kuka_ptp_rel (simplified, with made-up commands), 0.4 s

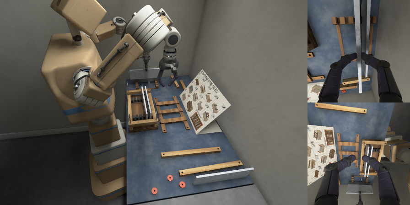R joints 140 19 -121 99 -72 44 -4, 382 -203 393, 0 0 -100, -97 22 0, 15, tips 0 -16 146, 0 16 147. L joints 102 30 -122 73 -70 11 28, 474 359 166, 3 10 -99, 25 96 11, 3, tips 0 11 145, 0 -9 146. Torso joints 584. Base. Camera 74 -737 821, 30 67 -68, 92 -39 2

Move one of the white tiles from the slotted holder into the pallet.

R: PTP_REL {A1 -0.06, A2 0.03, A3 0.00, A4 0.05, A5 0.04, A6 -0.07, A7 0.04}
R: GRIP(15.1)
L: PTP_REL {A1 6.86, A2 0.19, A3 0.94, A4 1.24, A5 -5.86, A6 3.94, A7 -0.96}
L: GRIP(0.0)
